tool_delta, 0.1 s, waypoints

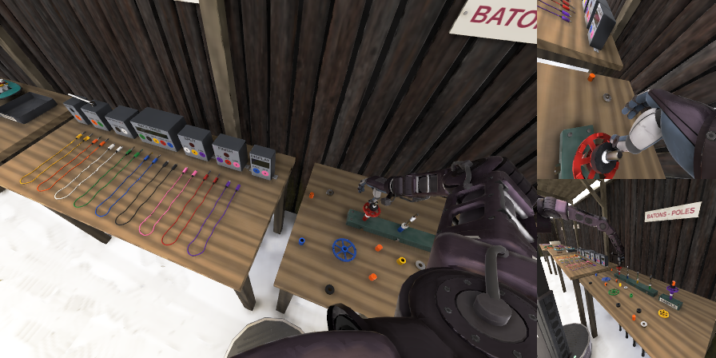R 364 670 444, -1 100 0, -40 0 92, 39, tips 15 16 104, 20 67 105, 5 68 105, -9 33 56, -18 33 50. Base. Camera 805, 0 79 62, 100 0 0

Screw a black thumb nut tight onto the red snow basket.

R494489501500499499513t494486500i500500500m500500500r500500500l500500500 B500500500
